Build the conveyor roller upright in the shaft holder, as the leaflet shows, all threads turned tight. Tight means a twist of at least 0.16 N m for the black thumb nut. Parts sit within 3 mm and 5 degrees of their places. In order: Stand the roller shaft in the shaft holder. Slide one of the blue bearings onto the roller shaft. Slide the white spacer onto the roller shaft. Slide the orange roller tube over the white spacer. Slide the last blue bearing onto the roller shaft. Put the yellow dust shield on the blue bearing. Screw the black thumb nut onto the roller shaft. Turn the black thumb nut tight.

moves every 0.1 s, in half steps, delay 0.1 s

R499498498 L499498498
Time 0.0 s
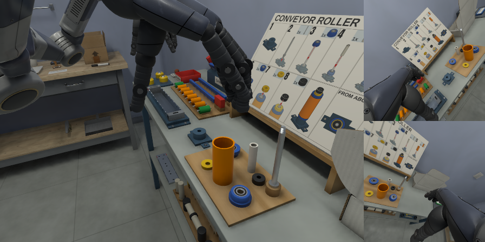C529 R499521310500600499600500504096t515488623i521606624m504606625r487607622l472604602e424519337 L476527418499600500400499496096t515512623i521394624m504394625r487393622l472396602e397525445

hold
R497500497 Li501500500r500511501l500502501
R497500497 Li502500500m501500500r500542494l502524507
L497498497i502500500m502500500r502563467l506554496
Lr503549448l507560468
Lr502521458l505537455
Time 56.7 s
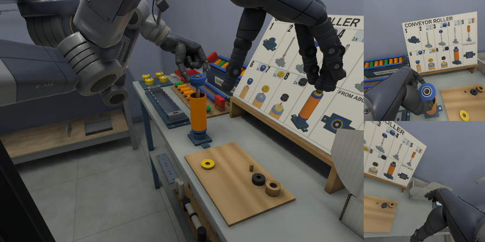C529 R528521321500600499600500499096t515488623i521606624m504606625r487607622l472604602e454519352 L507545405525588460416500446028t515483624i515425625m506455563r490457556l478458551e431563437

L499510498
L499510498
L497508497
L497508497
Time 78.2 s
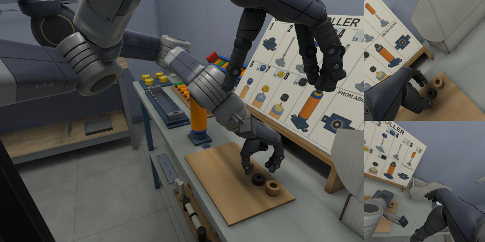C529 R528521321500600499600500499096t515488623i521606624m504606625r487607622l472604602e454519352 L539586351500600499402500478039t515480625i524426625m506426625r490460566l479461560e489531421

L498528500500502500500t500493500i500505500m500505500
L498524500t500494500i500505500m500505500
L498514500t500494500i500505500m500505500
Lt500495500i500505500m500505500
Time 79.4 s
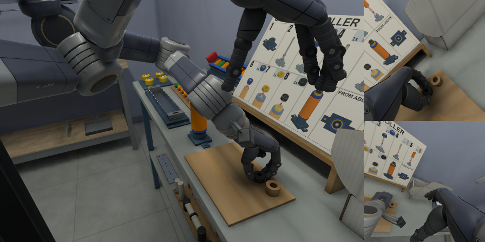C529 R528522321500600499600500499096t515488623i521606624m504606625r487607622l472604602e454519352 L539587352500600499403500477024t515472624i524432625m506433625r490460561l479461555e489531421

L475412525502484500500l500500498
L468410537502480500500t501489497m500505498r500499497l500499498e501464521
L463416549500476502500t501487497i499507499m500506498l500499498e495464528
L463422559500476502500t501486496i499508498r500499498
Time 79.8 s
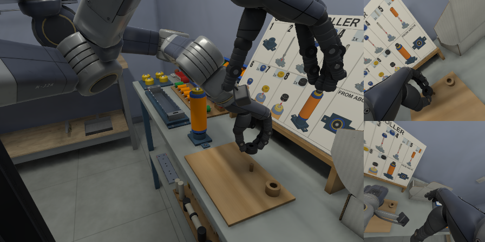C529 R528521321500600499600500499096t515488623i521606624m504606625r487607622l472604602e454519352 L531566361500600499408500461024t515472624i524433626m506433625r490459558l479459552e489524426

L464428569502478500500t501485496m500507497r500499498l500499499e483456545
L465436576502482500500l500499499e472430561
L466442580500484500500r499499499e458406568
Re500498502 L465446582500484500500r499498499e446396567
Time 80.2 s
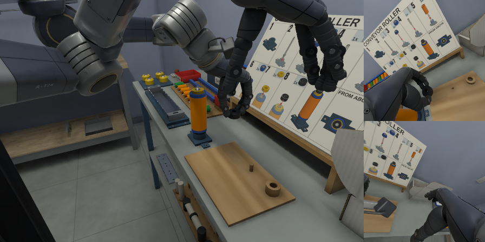C529 R528521321500600499600500499096t515488623i521606624m504606625r487607622l472604602e454518352 L525553376501600499414500450024t515472624i524433625m507433625r490458556l478458551e482509439

L463450584501482502500e435408562
L458454585501478502500t501487496i499506498m499505498e427422552
L457460582500474500500t501486496i499507498m499506498e429458544
L452478570500470500500t501488497m500505499e441494537
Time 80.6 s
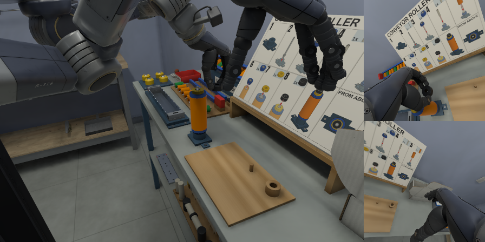C529 R528521321500600499600500499096t515488623i521606624m504606625r487607622l472604602e454518352 L516543396501600499423500436024t515472624i524433625m506433625r490457556l478458551e467494451

L447494557500468502500t501486496m500506498e454502526
L454508534501472502500i499508498e474492514
L468514515502480500500e491492504
L483510502t501488497i499507498
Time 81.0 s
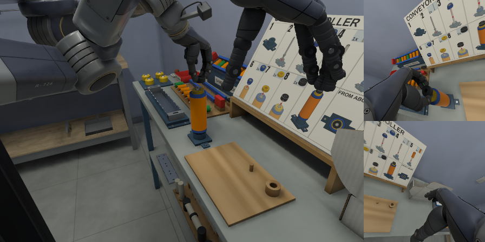C529 R528521321500600499600500499096t515488623i521606624m504606625r487607622l472604602e454518352 L507545405500600499438500422024t515472624i524433625m506433625r490457556l478458551e460493455

L494502499t501490498i499506499m500505499
hold
hold
L499506498
L499514496
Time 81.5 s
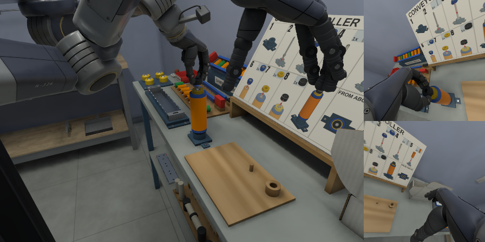C529 R528521321500600499600500499096t515488623i521606624m504606625r487607622l472604602e454518352 L506545405500600500438500421024t515472625i524433626m506433626r490457556l478458551e460493455

L497514495e502498499
L497510497e499488498
L499506498e501492496
hold
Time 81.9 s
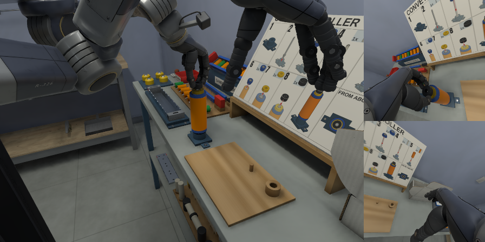C529 R528522321500600499600500499096t515488623i521606624m504606625r487607622l472604602e454518352 L507548405500600500438500421024t515472625i524433626m506433626r490457556l478458551e460492455

Lt502488497m500505498
Lt502486496i499507498
L498502500500506500500t502485496m500506498
L499500498500540500500m500506498
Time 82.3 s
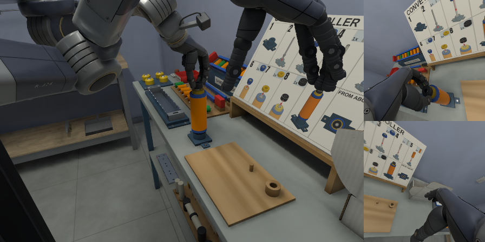C529 R528521321500600499600500499096t515488623i521606624m504606625r487607622l472604602e454518352 L507548405500600500437500422024t515472624i524433625m506434625r490457556l478458551e459492455

L499500496500578500500i498508498e403514542
L497500497500596500500
L494500499500598500500e371536532
L496498499500590498500e387526517
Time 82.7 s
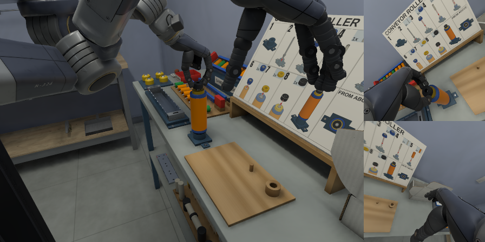C529 R528521321500600499600500499096t515488623i521606624m504606625r487607622l472604602e454518352 L506548404499600500403499476024t516472625i523433625m506434625r490457556l478458551e436497463

L500498498500584498500
L501498496499582498500
L499498498499580498500
L498498500500580498500e492540500
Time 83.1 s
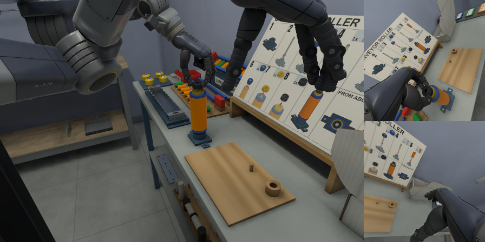C529 R528522321500600499600500499096t515488623i521606624m504606625r487607622l472604602e454518352 L507548404499600500407499537024t516472625i523433625m506434625r490457556l478458551e423505464

L498498500500582498500t499490498i500506499m500503499e517528498
L499498498500584498500
L499500498500590498500e554534497
L499500498500596500500t499489497
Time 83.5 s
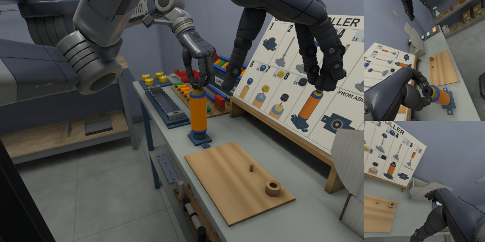C529 R528521321500600499600500499096t515488623i521606624m504606625r487607622l472604602e454518352 L507548405500600500449500586024t515472625i524433626m506433625r490457556l478458551e429512464

L499500498500600500500
L499500498500600498500t500488496m500505498e595502482
L497500497502600499500t500494499i500503499m500502499
L497500497502598499500t500501500i500499500m499500500e594480472
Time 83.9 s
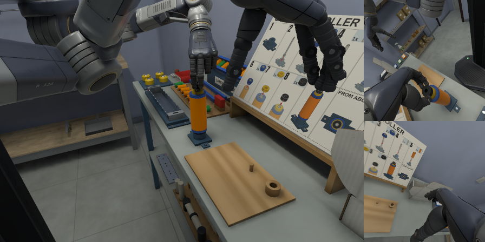C529 R528522321500600499600500499096t515488623i521606624m504606625r487607622l472604602e454518352 L507548405500600500522500598024t515472624i524433626m506433625r490457556l478458551e449514460

L499498498500546500500t500502500i500498500m500498500e540462489
L498498500502466500500t500503500i500497500m500497500
L494498500502416499500
L494498500500402498500i500499500m500499500
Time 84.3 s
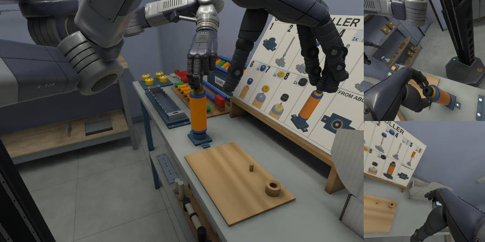C529 R528521321500600499600500499096t515488623i521606624m504606625r487607622l472604602e454518352 L507548405500600501503499600031t515476625i524430626m506430625r490457556l478458551e446510461

L496498499500400500500e409502517
L499498496498400500500i500501500r500502504l501502502e415482510
L501498496498404500500r500501504l501502503
L499498498500408500500r500501504l500502505e438450501
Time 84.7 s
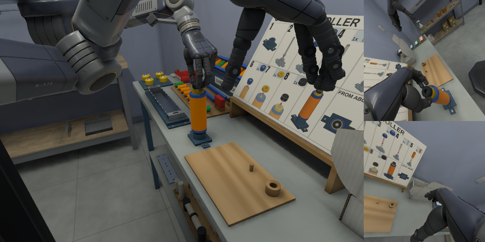C529 R528522321500600499600500499096t515488623i521606624m504606625r487607622l472604602e454518352 L507548405499600500441500581031t515476625i524430626m506430625r490458559l479460553e427507464

L497498497500412500500r500500504l500501504
L497498495498420500500l500500503
L497498495498424500500l501499503
L497500497500426500500r500500502l501500502e520460495
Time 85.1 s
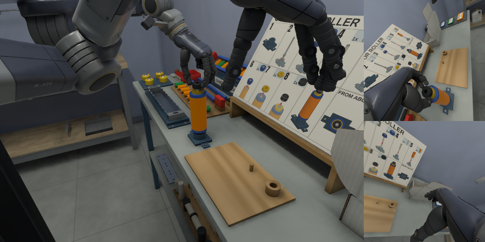C529 R528521321500600499600500499096t515488623i521606624m504606625r487607622l472604602e454518352 L506548404499600500405499531031t515476625i524430626m506430625r490458563l478461557e422492463

L499500496500424500500i499500500e548516506
L500498498500420500500l500500501e579550507
L500498500500414500500r500501501l500500501e607530493
L498498500500408500500
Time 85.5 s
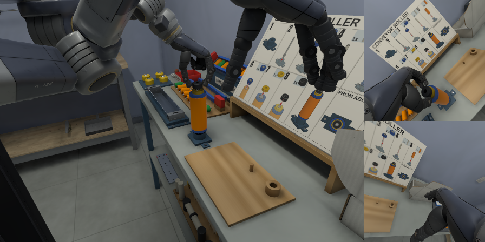C529 R528521321500600499600500499096t515488623i521606624m504606625r487607622l472604602e454518352 L507548404500600499404500472031t515476625i523430625m506430625r490459564l478461559e437497463

L499498498500402502500r500501501
L499498498501414502500t500495500i500505500m500504500r500501501e616478455
L499500498502484500500t500494500m500505500
L496500499502558500500t500494500i500506500m500505500e427512527
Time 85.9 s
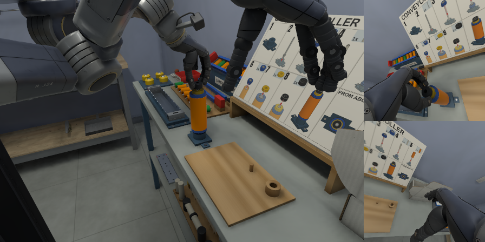C529 R529522320500600499600500499096t515488623i521606624m504606625r487607622l472604602e454518352 L507548404501600500427500431026t515474625i523434626m506433625r490460566l478461560e455494457

L491498502500590500500t500497499i500501499m500501499
L494498500500596500500t500492498i500503499m500503499r500500499l500500499e375532529
L499498498500590500500t499487496i499506498m500506497r500500497l501500497e393518515
L500498498500584498500t499486496i499509498m500508497
